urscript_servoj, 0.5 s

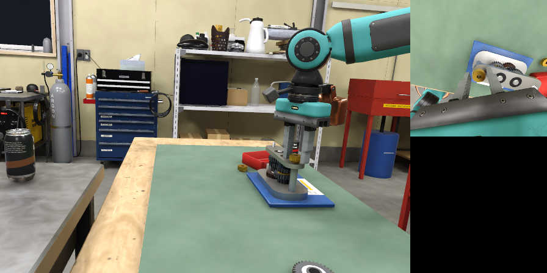R joints 48 2 102 0 76 122, 465 -456 924, 0 0 -100, 17 -99 0, 36. Camera 951 54 1098, -44 -87 -21, -90 44 5
servoj([0.8443, 0.0284, 1.7762, -0.0032, 1.3310, 2.1277])
rq_move(172)

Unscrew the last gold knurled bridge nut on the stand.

servoj([0.8467, 0.0285, 1.7769, 0.0038, 1.3301, 2.5471])
rq_move(255)
